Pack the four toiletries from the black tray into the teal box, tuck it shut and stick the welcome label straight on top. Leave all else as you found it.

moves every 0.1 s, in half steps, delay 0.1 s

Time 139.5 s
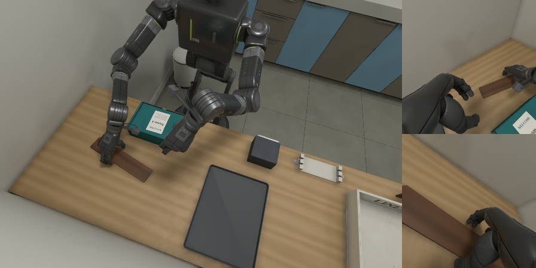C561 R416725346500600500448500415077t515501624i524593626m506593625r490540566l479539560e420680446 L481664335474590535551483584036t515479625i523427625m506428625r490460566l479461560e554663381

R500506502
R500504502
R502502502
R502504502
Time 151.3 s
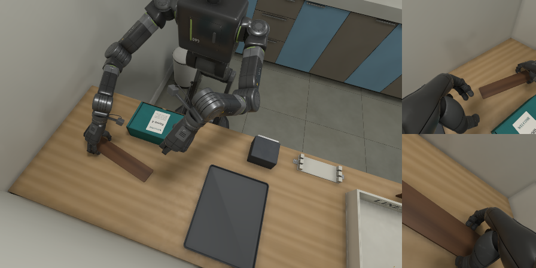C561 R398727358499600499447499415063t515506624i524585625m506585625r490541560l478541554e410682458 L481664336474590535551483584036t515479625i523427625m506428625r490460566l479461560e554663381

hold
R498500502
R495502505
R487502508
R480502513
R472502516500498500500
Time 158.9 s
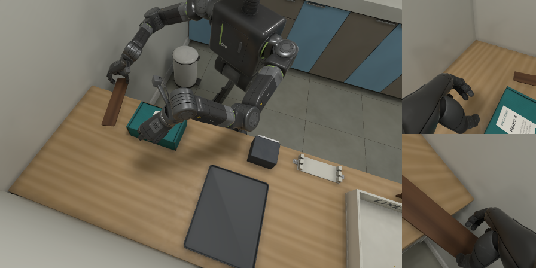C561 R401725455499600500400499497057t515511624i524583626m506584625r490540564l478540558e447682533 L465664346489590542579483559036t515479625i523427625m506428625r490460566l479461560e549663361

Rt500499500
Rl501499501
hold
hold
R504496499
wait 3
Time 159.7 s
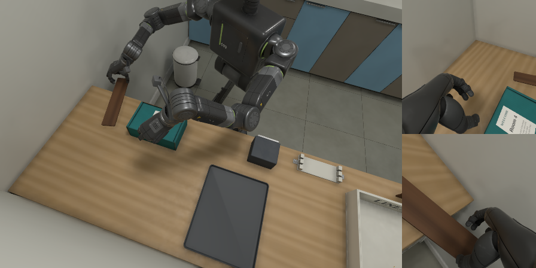C561 R401724455499600500400499497059t515509624i524584626m506584625r490540566l479539560e447681533 L465664346489590542579483559036t515479625i523427625m506428625r490460566l479461560e549663361

R501496496500504500500t500496500i500504500m500504500
R502496488500506498500t500491500i500510500m500510500
R501494480500508498500t500487500i500513500m500513500
R500494476500510500500
R501494478500510500500
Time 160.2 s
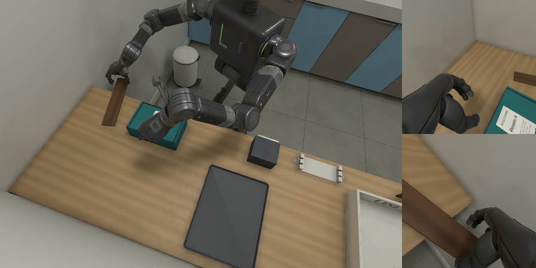C561 R401724453500600500400500501076t515502624i524593626m506593625r490540566l479539560e446683530 L465664346489590542579483559036t515479625i523427625m506428625r490460566l479461560e549663361

R504494483500506500500
R501494492500504500500
hold
hold
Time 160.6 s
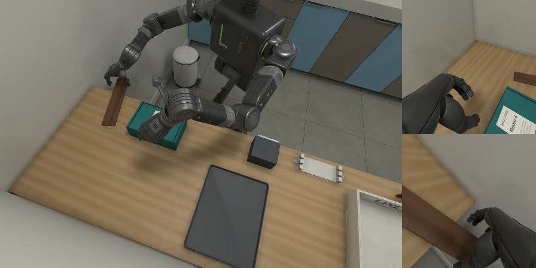C561 R401723449500600500400500506086t515496624i524597626m506597625r490540566l479539560e445684525 L465664346489590542579483559036t515479625i523427625m506428625r490460566l479461560e549663361

hold
R506502497
R505508495
R507514495500500502500
R507518495500502502500
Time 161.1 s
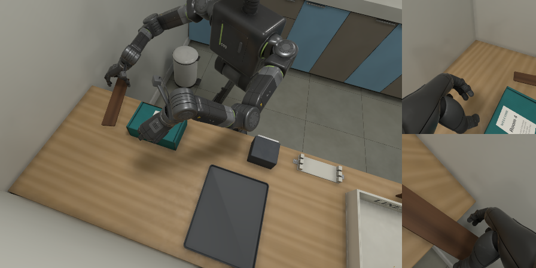C561 R401724449500600500400500506086t515496624i524597626m506597625r490540566l479539560e446685524 L465664346489590542579483559036t515479625i523427625m506428625r490460566l479461560e549663361

R506518497
R504516499
R502514500
R502510500
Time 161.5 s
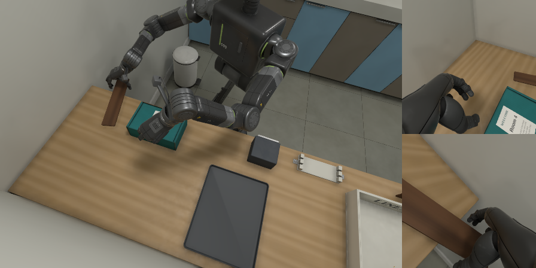C561 R401728448499600500400499507086t515496624i524597626m506597625r490540566l479539560e447687523 L465664346489590542579483559036t515479625i523427625m506428625r490460566l479461560e549663361

R502504500
hold
hold
Rt500503500i500498500m500497500
Rt500509500i500492500m500492500
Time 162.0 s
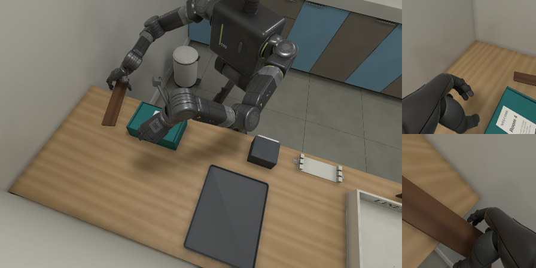C561 R401730448499600500400499507086t515496624i524597626m506597625r490540566l479539560e447687523 L465664346489590542579483559036t515479625i523427625m506428625r490460566l479461560e549663361

Rt500512500i500489500m500488500
Rt500512500i500489500m500488500
Rt500512500i500489500m500488500
Rt500502500i500499500m500499500
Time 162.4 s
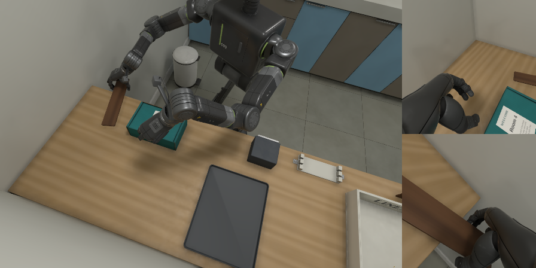C561 R401730448499600500400499507064t515507624i524587626m506586625r490540566l479539560e447687523 L465664346489590542579483559036t515479625i523427625m506428625r490460566l479461560e549663361

Rt501512500i500496500m500497499r500500498l500500498
Rt501523497i499491499m500494498r500500497l500500497
Rt502528495i499487499m500488497l501500497
Rt502522496i499486499m500491498r500500497l501501497
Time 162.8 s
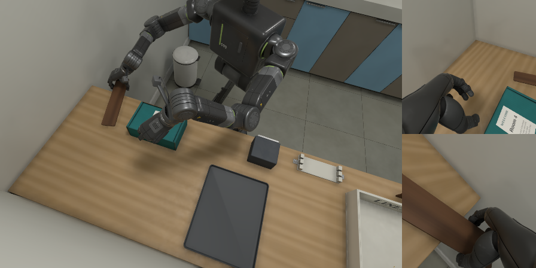C561 R401730448499600500400499507054t515514625i524585625m506581625r490540565l479539558e447687523 L465664346489590542579483559036t515479625i523427625m506428625r490460566l479461560e549663361

Rt502526494i498479498m500488498r500500497
Rt502524495l500500498
Rt502523495i499482498m500491499r500500497l500500498
Rt502522496i499487499m500495500l500500498
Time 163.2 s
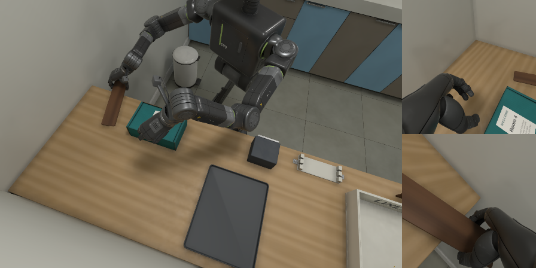C561 R401730448499600500400499507048t515515624i523582625m506575624r490540561l479540555e447687523 L465664346489590542579483559036t515479625i523427625m506428625r490460566l479461560e549663361

Rt502520496i499490499m500497500r500500497l500501498
Rt502518498i499491500m500498500r500501497l500501498
Rt501516498i499492500m500498500
Rt501514498m500498500l500501499
Rr499501499l500501499
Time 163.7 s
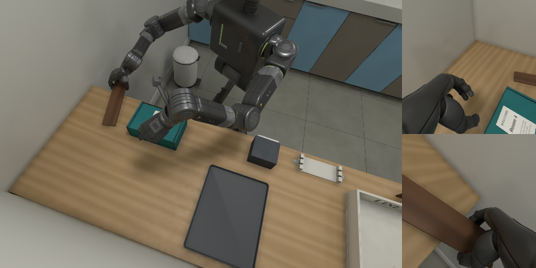C561 R401730448499600500400499507050t515514624i524582625m507576625r491541557l479541552e447687523 L465664346489590542579483559036t515479625i523427625m506428625r490460566l479461560e549663361

Ri499490500
Rt502522497i499486499m499494499r499502499
Rt503529494i499483498m499491498
Ri499482498
Rt503530493m500490497
Ri498482498
hold
R502496502
R502492502
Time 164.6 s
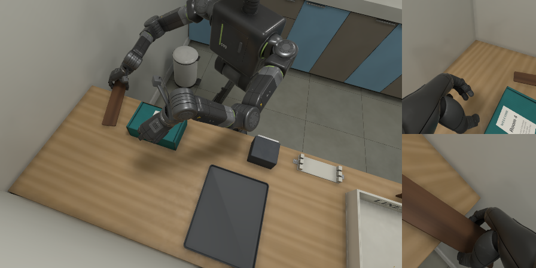C561 R401730448499600500400499507048t515515624i524581625m506574624r490543556l478542551e447687523 L465664346489590542579483559036t515479625i523427625m506428625r490460566l479461560e549663361

R502486500t503527494i499482498m500491499
R502482500
R504480499
R504476499
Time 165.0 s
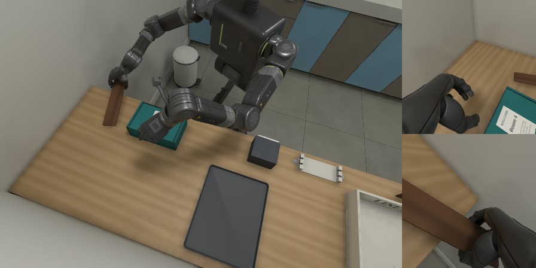C561 R401728448499600500400499507041t515520623i524580625m507573624r490543556l478542551e447687523 L465664346489590542579483559036t515479625i523427625m506428625r490460566l479461560e549663361

R502480500
R502488500
R502494500
hold
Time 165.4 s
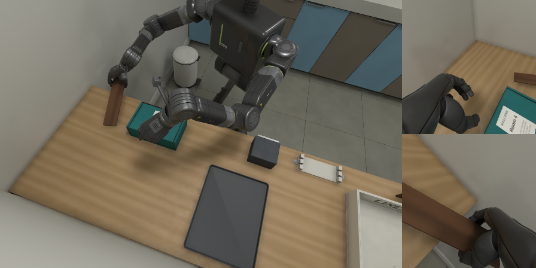C561 R401725448499600500400499507041t515520623i524580625m507573624r490543556l478542551e446686523 L465664346489590542579483559036t515479625i523427625m506428625r490460566l479461560e549663361

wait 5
R504496499
hold
hold
Rt503525494i498481497m499491497
R502496500
R502490500496500501500
R502484500494500501500
R502476500490500501500
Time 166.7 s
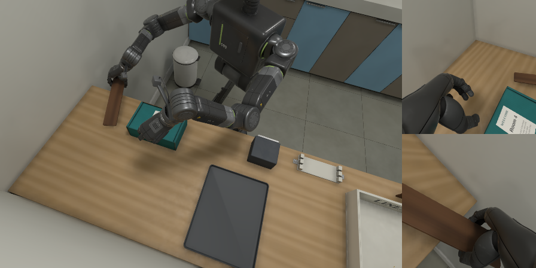C561 R401724448499600498400499507040t515520623i524579625m506572623r490543556l478542551e446686523 L465664346489590542579483559036t515479625i523427625m506428625r490460566l479461560e549663361

R504472497488500502500
R504470499486500502500
R504468499484500502500
R502468500486500500500
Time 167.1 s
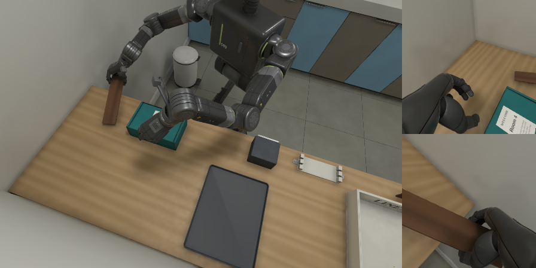C561 R401719447498599490400499507040t515520623i524579625m506571623r490543556l478542551e446685526 L465664346489590542579483559036t515479625i523427625m506428625r490460566l479461560e549663361

R502470498486500500500e498486514
R502474498488500500500
R502480498490500501500
R504488499
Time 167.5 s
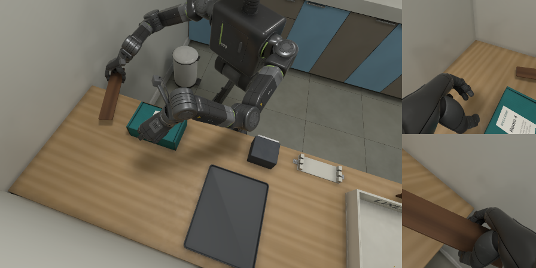C561 R401714447498598481400499507040t515520623i524579625m506571623r490543556l478542551e446682530 L465664346489590542579483559036t515479625i523427625m506428625r490460566l479461560e549662361

hold
hold
hold
R503488490499498506500 L500494502
R503476477498494512500 L499492506502498500500
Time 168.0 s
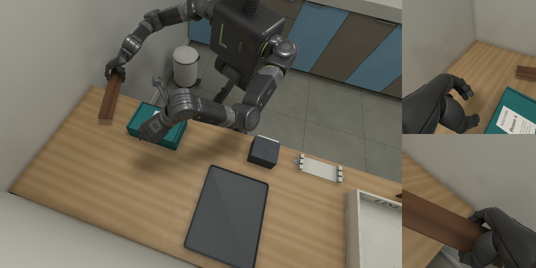C561 R402713446497598479400499507040t515520623i524579625m506571623r490543556l478542551e446682530 L465664346489590542579483559036t515479625i523427625m506428625r490460566l479461560e549663361

R503466463497490519500 L497490508502496498500
R504460455495488521500 L496488511502496498500e494484499
R505456451493488523500 L494486511502496498500e495478497
R505454451494488525500 L494486511504496497500e496480499
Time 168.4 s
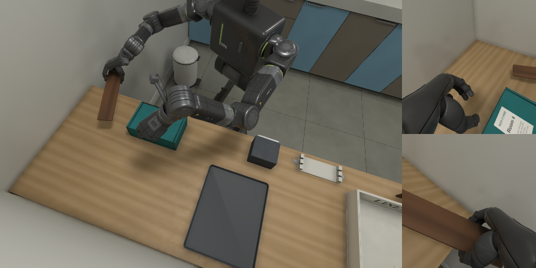C561 R401707440487597477401487501040t515520623i524579625m506571623r490543556l478542551e445683527 L463662348489590543578481560036t515479625i523427625m506428625r490460566l479461560e548661361

R505456451494488525500 L494486511504496497500e496478499
R505458453494488525500t502525495m500493499 L496486511504496497500e494478499
R511460450494488525500 L496486511504496497500e494480501
R515460449494488527500 L494486513502496498500e490482503
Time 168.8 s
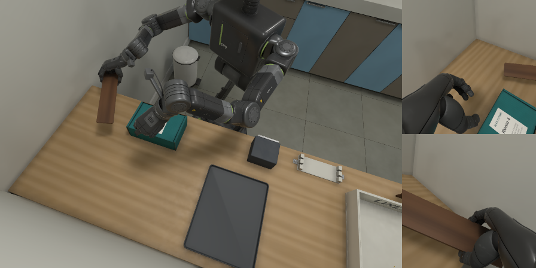C561 R401698429473592472405470494040t515520623i524579625m506571623r490543556l478542551e444684521 L461660350490589544575478562036t515479625i523427625m506428625r490460566l479461560e548656361

R521464448492486527500 L494486513502496498500e492478501
R525468450490484528500 L496488511503496495500e496476501
R529474449486482528500 L495486509504496497500e492480503
R533478451486482528500 L494488511502496498500e492480503
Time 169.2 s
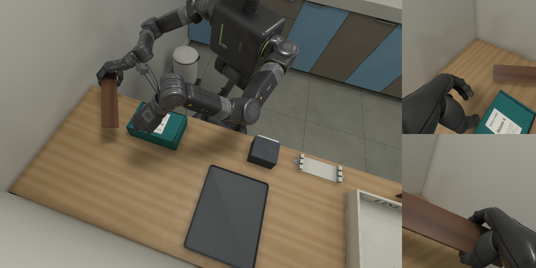C561 R404691418459584464414452487040t514520623i524579625m506572624r490543556l478542551e444685515 L460658352491588546573475563036t515479625i523427625m506428625r490460566l479461560e546652361

R537482450486482526500 L492490511502496498500
R539484450486480526500 L490492512503496495500
R541486451486480526500t505525494m500492498e510518486 L489492510504496497500
R540488454486482526500e510516484 L487494510
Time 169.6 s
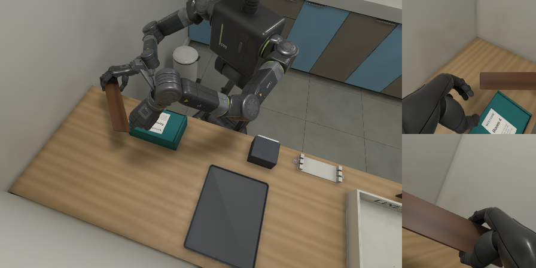C561 R410687407449570450427434481040t513520623i524579625m506572624r490543556l478542551e446689513 L457656355492588547571472565036t515479625i523427625m506428625r490460566l479461560e544648362

R539486452486482526500 L487498508500498500500
R541486451486482526500 L487500508
R541486451486482526500 L487502508
R539486452486482526500 L487502508
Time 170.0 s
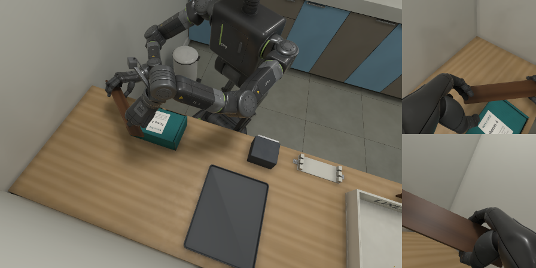C561 R419684395444552435446418480040t514520623i524579625m506572624r490543556l478542551e450694508 L454656357492587548569470566036t515479625i523427625m506428625r490460566l479461560e541647365

R537486452486480526500e511512476 L487502508
R537486452486480526500e508510475 L487504506
R537484452486482526500e510510470 L487504506
R537486452486482526500 L487506506
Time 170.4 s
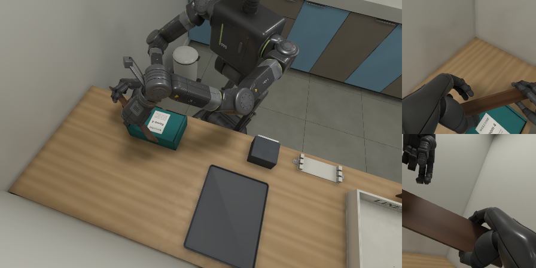C561 R425681385445537425463409482040t514520623i524579625m506572624r490543556l478542551e451696504 L451657358492587548569471566036t515479625i523427625m506428625r490460566l479461560e539646366

R531488461487486522500 L491502505
R526492472492488515500 L494502503
R516494486495494509500 L498500502
Rt505525495
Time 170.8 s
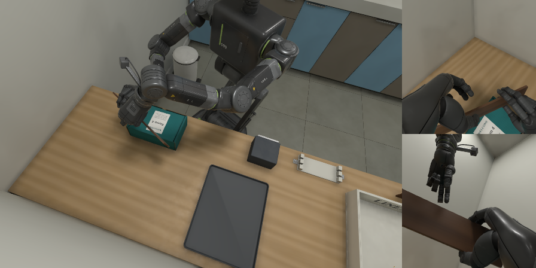C561 R432678376449522416481403486040t514520623i524579625m506572624r490543556l478542551e454698497 L448658358492587548569471566036t515479625i523427625m506428625r490460566l479461560e537645368

hold
hold
hold
hold
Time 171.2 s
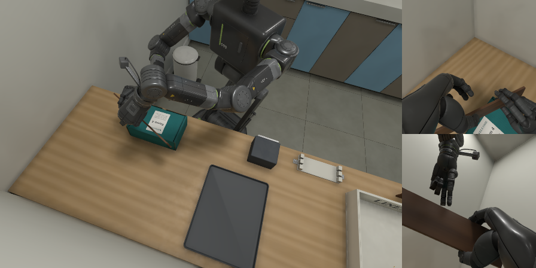C561 R433678376449521416482403487040t515520623i524579625m506571624r490543556l478542551e454698497 L448658359492587548569471566036t515479625i523427625m506428625r490460566l479461560e537645368

R500496502
hold
hold
hold
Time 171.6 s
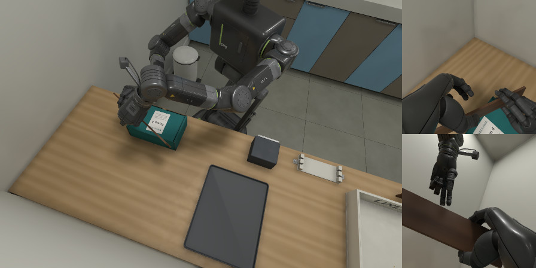C561 R432678376449521416482403487040t515520623i524579625m506571624r490543556l478542551e454698498 L448658359491587548569471566036t515479625i523427625m506428625r490460566l479461560e537645368

B501496502
B505486506
B511471512
B516459517
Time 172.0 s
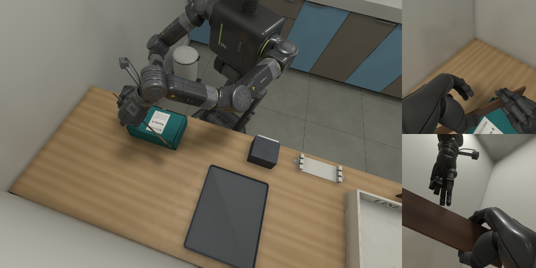C561 R431678375450521416482402487040t516520623i524579625m506571624r490543556l478542551e451698498 L447658358490587548569471567036t515479625i523427625m506428625r490460566l479461560e536645369

B518452520
B518451521
R506496499500498500500 B517455519
B513465515
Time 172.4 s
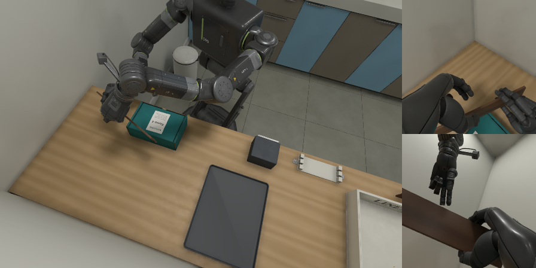C561 R414679378456521413482403486040t516520623i524579625m506571624r490543556l478542551e431698500 L431658362488587547564471571036t515479625i523427625m506428625r490460566l479461560e522645377

B508480509
hold
R512494498
hold
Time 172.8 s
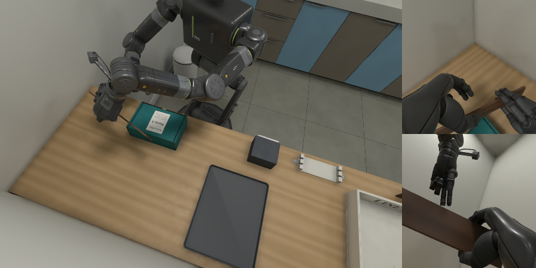C561 R410678377458521412483403485040t516520623i524579625m506571624r490543556l478542551e420698500 L427658362487587547563471572036t515479625i523427625m506428625r490460566l479461560e516646379

hold
hold
hold
hold
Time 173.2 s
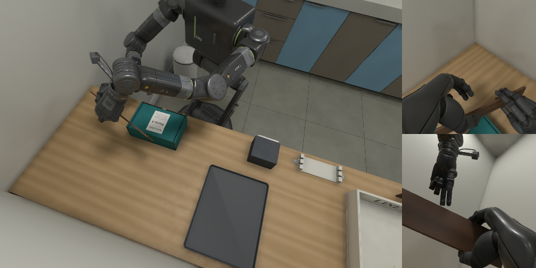C561 R411678378458521412483403485040t516520623i524579625m506571624r490543556l478542551e420698501 L427658362487587547563471572036t515479625i523427625m506428625r490460566l479461560e516645380

hold
hold
hold
R503496504498500500500 L503502506496500499500t500496500i500501500m500501500
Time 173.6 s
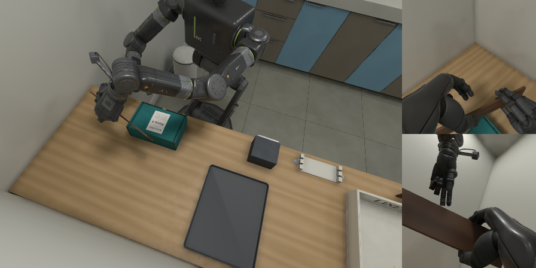C561 R411678377458521412483403485040t516520623i524579625m506571624r490543556l478542551e420698501 L428658362487587547563471572036t515479625i523427625m506428625r490460566l479461560e516645380

R503496508496502501500 L504506512489502496500t500495500i500505500m500504500
R506496511494502503500 L507510517485502492500
R508494513492504503500 L509514519480504491500i501500500m500500501
R508494513492504503500 L511516521481504493500t501493499i500502500m500502500r500499499l500500499
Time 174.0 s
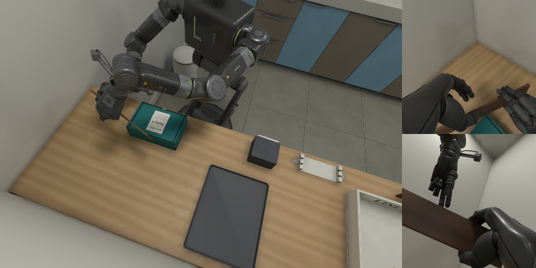C561 R411678379457518412484402488040t516520623i524579625m506571624r490543556l478542551e420699502 L428660364491591540563474574028t515474625i523432625m506431625r490460566l479461560e516647380

R508494511492504503500 L511516519483502496500t500499500r500499500l500501500
R507496509494502503500 L511520517490502499500t500501500i500502500
R507498507496502503500 L508522515494502501500r500500501
L508524511
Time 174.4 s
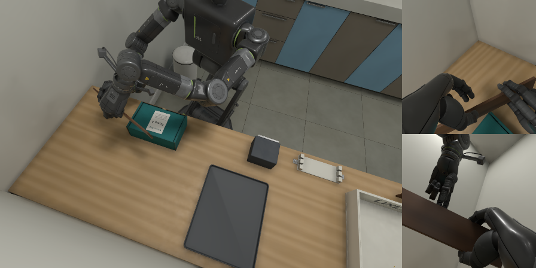C561 R412677381454513412486401493040t516520623i524579625m506571624r490543556l478542551e422700502 L430665368494595530564481575026t515473624i524433625m506432625r490459566l478462560e518652378

R502496502498500500500 L507524507l500499500
Rt503525495 L505520503
L505514503
hold
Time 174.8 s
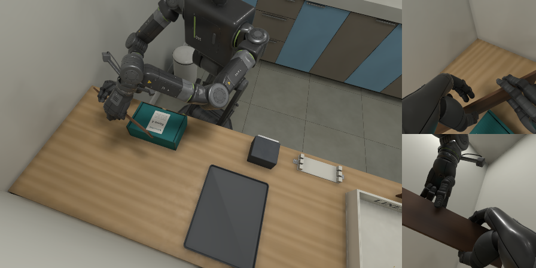C561 R412677381454512412486401494040t515520623i524579625m506571624r490543556l478542551e422700502 L431670368494595529564481575026t515474625i524433625m506432625r490460566l478461560e519655378

L502500502
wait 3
L504498501t500494500i500505500m500505500
L505498503
Li500505500
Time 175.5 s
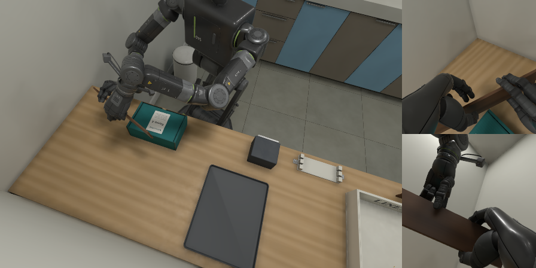C561 R412677381454512412486401494040t515519623i524579625m506571624r490543556l478542551e422700502 L431670368494595530564481575025t515473625i524433625m506433625r490460566l478461560e520656378

Lt500495500i500505500m500505500
Lt500495500i500505500m500505500
Lt500495500i500505500m500505500
Lt500495500i500506500m500505500
